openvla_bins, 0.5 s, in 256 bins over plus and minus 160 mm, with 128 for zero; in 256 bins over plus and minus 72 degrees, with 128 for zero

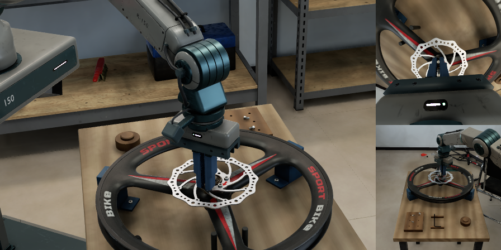R 31 98 1097, 4 86 51, -87 -22 44, 6. Camera 745, -5 -86 -50

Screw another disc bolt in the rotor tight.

128 128 129 128 130 129 38
